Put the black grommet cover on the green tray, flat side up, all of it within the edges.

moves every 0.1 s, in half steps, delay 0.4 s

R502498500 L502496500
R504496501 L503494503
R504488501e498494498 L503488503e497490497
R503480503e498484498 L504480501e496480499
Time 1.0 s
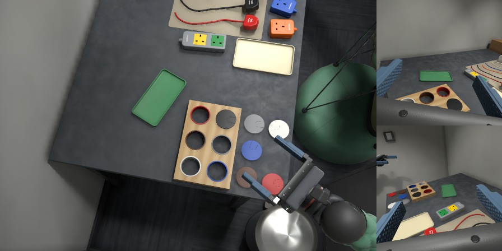C573 R551685463443507418418489557110e649765574 L532690292427507568568510573110e674758232

R502474502e498476498 L502472500e498472500
R502468500e498470498 L502466500e496466499
R502458500e497462497 L502458502e497458497
R504450501e494456499 L503450503e495452497
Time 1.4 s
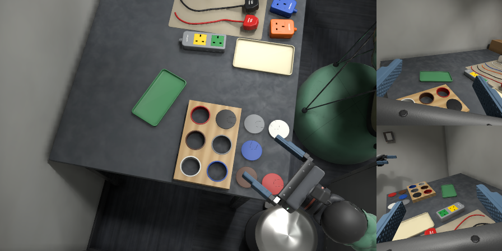C573 R551684463443507418418489557110e649764574 L532689292427507568568510573110e674757232

R503446503e492454498 L504444501e493450494
R503448503e492456498 L504446501e493452496
R502452500e494458499 L502450502e495454497
R502456500e497460497 L502454502e497454497
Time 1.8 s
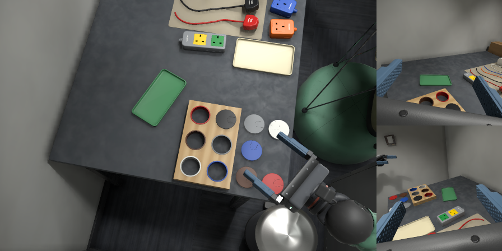C573 R551676463443507418418489557110e649757574 L532681292427507568568510573110e673750232

R504458501e498462498 L504456501e498456500
R503454503e498458498 L504454501e498456500
R503454503e498458498 L504454501e496454499
R502454500e497458497 L502452500e497454497
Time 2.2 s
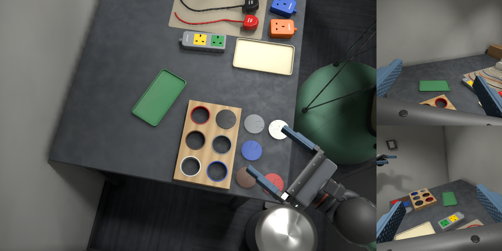C573 R551666463443507418418489557110e648747574 L532670292427507568568510573110e673740231

R502452500e495458497 L502450500e495452497
R504454501e498458498 L502454502e497452497
R503456503e498458498 L503454503e497454497
R503456503e498458498 L504454501e497454497
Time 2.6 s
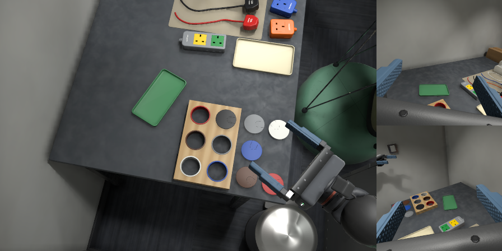C573 R551656463443507418418489557110e648738574 L532661292427507568568510573110e673731232

R504454501e497460497 L504454501e497456497
R504456501e497460497 L503456503e496456499
R502456500e497460497 L503454503e495456497
R502456502e497460497 L504454501e497456497
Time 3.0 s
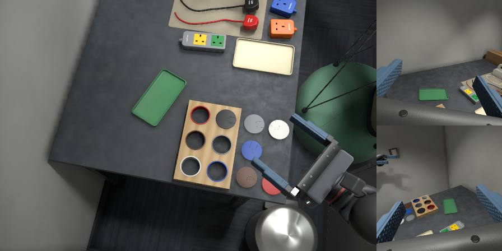C573 R551647463443507418418489557110e648728574 L532652292427507568568510573110e673721231

R503454503e497460497 L502454500e497454497
R503454503e497460497 L502454500e497454497
R504454501e497458497 L503452503e495454497
R504458501e497460497 L503456503e496456499
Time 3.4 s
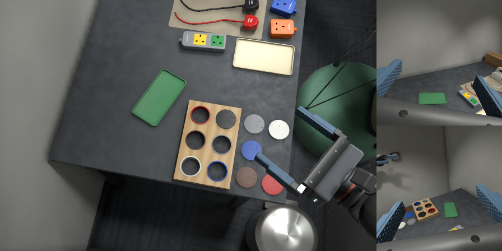C573 R551638463443507418418489557110e648719574 L532642292427507568568510573110e673712231

R504458501e498462498 L504458501e496456499
R503456503e497460497 L504456501e497454497
R503454503e497458497 L503452503e495454497
R504454501e497458497 L503452503e495454497
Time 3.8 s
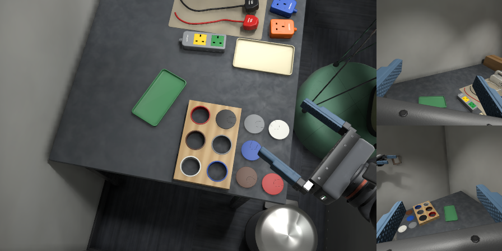C573 R551628463443507418418489557110e648710574 L532633292427507568568510573110e673703231

R502456500e497460497 L504456501e497454497
R502456502e497460497 L504456501e497456497
R503458503e498462498 L502458502e496456499
R504464501e503464497 L502462502e498458500
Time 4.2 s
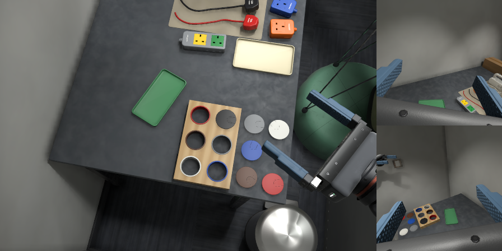C573 R551619463443507418418489557110e648701574 L532624292427507568568510573110e673694232

R504474501e505472497 L504470501e500466500
R503482503e501482496 L504478501e498476500
R503490503
hold
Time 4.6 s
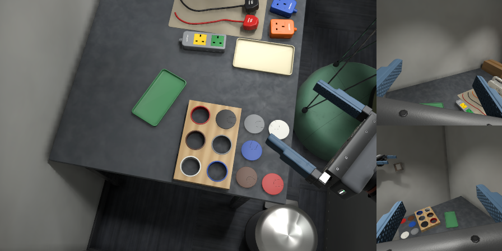C573 R551610463443507418418489557110e648692574 L532616292427507568568510573110e673685232

hold
R504494501 L503494503
hold
L506494501500500500468
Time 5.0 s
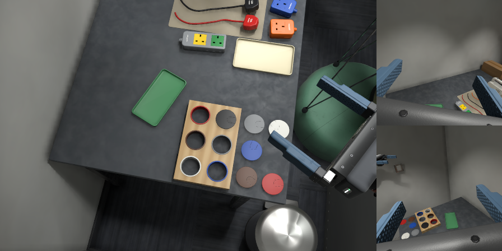C573 R551608463443507418418489557110e650687574 L532613292427507568568510573110e674680232

L502504509498500500500
L499520522497498497500
L496542536495498493500
L495564542494498489500
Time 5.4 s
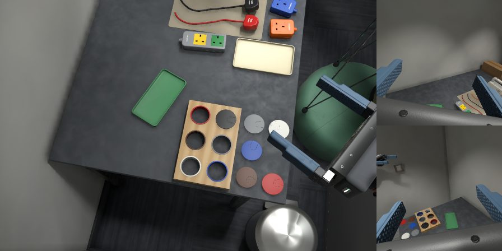C573 R551608463443507418418489557110e649687574 L532613292427507568568510573110e674680232

L494580544493496486500e517472487
L495592542491496486500e519466486
L497594540491496486500
L498598538491496486500
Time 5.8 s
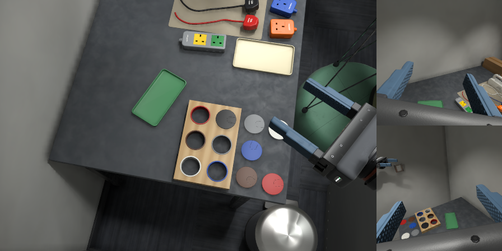C573 R551608463443507418418489557110e649687574 L531620297426512567567509573078e675679232

L499600534491496486500e493508505
L499600534489496483500e489516504
L497598532489496483500e484526509
L497602534491496484500e481530512
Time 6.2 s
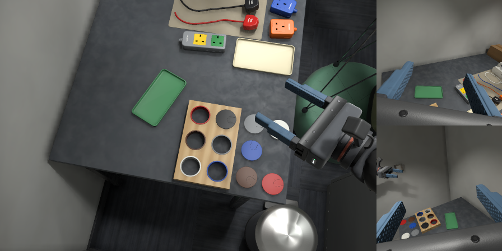C573 R551607463443507418418489557110e649687574 L530640306426523563566507575078e680674230

L497602532491496486500e481530512
L499600531489496485500e479544520
L500602529489496483500e478552526
L497602530491496484500e478580546
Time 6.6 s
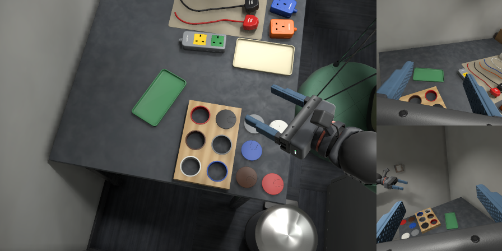C573 R551608463443507418418489557110e649687574 L528663313428536559565505576078e679677231

L496600528491496486500e480610573
L494602529491496486500e480630598
L494598529491496486500e481626613
L494596529491496486500e482622627
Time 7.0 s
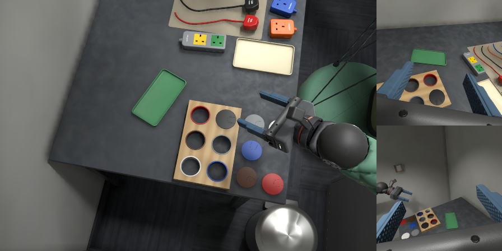C573 R551607463443507418418489557110e649687574 L527685320431548554563503578078e677687236

L492598529491496484500e480618639
L489600530489496483500e478604638
L488592528491496486500e478578618
L486582526492496488500e478558600
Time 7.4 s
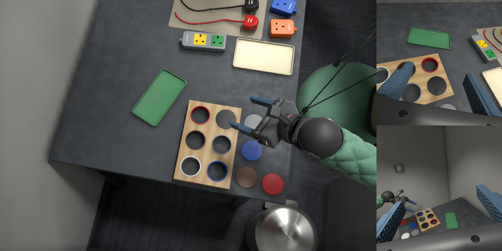C573 R551608463443507418418489557110e649687574 L525708326435558549561502580078e675713256

L489562520494496490500e478534561
L491544514495498493500
L494524507497498495500
L500508502
